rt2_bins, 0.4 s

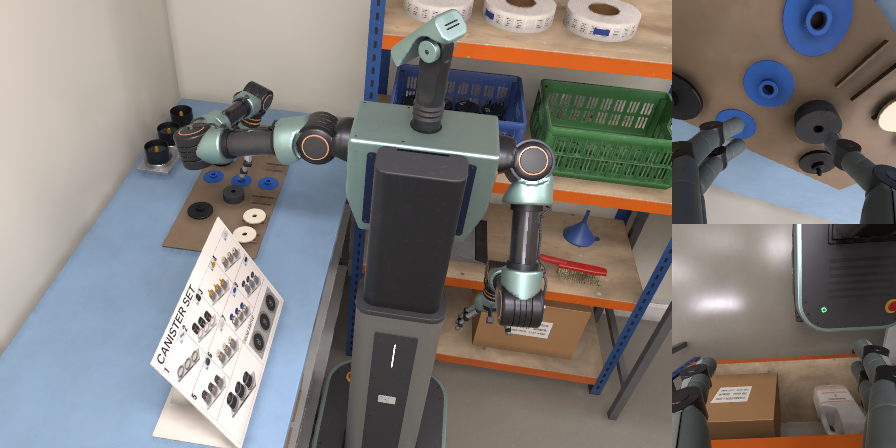R 148 -259 606, 1 0 -100, 0 100 0, 126, tips 0 -75 146, 12 74 147, -12 74 147. L 350 544 936, -20 27 -94, -81 -59 0, 75, tips 0 47 145, 12 -46 146, -12 -45 146. Base. Camera -1133 23 2070, 74 10 -66, 17 -99 3

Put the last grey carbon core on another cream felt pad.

0 127 128 128 128 128 128 0 128 128 128 128 128 128 128 128 128 127 128 129 128 127 128 102 128 128 128 128 128 128 128 128 128 79 126 128
